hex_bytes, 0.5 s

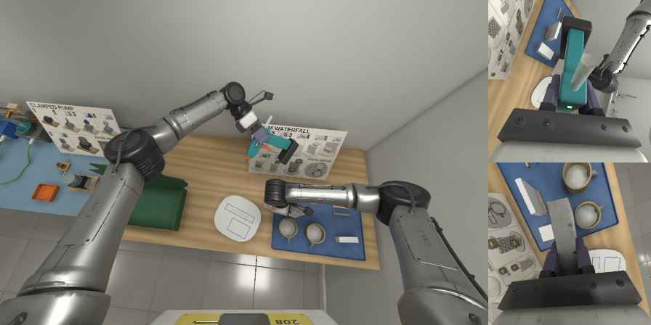R 173 757 104, 40 91 -13, -32 0 -95, 23. L 64 582 325, 62 61 -50, 7 -67 -73, 32. Base. Head 0 69. Camera 982, 0 93 36, 100 0 0

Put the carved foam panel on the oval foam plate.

2FF9FA6537A58038B9CEA800800800800800800FF3800800800800800
